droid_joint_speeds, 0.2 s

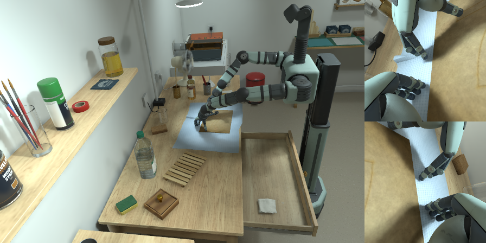R joints 102 2 30 71 20 3 -43, 623 -80 803, 2 -21 -98, 87 49 -8, 81, tips 12 -11 103, 18 89 104, 3 89 106, -11 90 102. L joints 89 5 44 46 16 -24 -72, 642 47 796, -5 5 -100, -63 77 7, 81, tips 12 11 103, 18 -90 104, 3 -90 105, -11 -90 102. Torso joints 727. Base. Camera 403 1570 1858, 20 -81 -54, -98 -17 -10

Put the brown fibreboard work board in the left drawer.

[-0.04, -0.01, -0.01, -0.03, -0.01, 0.01, 0.00, 0.01, 0.000, 0.000, 0.000, 0.000, 0.000, 0.000, 0.000, 0.000, 0.000, 0.000, 0.000, 0.000, 0.00, 0.00, 0.00, 0.00, 0.00, 0.00, 0.00, 0.00, 0.000, 0.000, 0.000, 0.000, 0.000, 0.000, 0.000, 0.000, 0.000, 0.000, 0.000, 0.000, 0.000, 0.000, 0.000, 0.00]
